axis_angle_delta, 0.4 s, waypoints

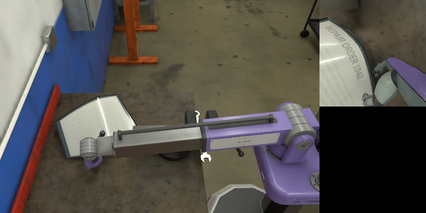R 888 -58 44, 56 -65 -51, -45 28 -85, 57, tips 15 12 122, 21 85 123, 6 83 123, -9 31 79, -18 32 70. Camera 564 708 1165, 0 -68 -73, -100 1 -1

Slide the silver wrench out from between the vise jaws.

position: -0.4 1.9 4.6; thumb: 0.0 0.0 0.0; index: 0.2 -0.1 0.0; middle: 0.1 0.1 0.0; ring: 0.0 0.0 -0.1; little: 0.0 0.0 0.1
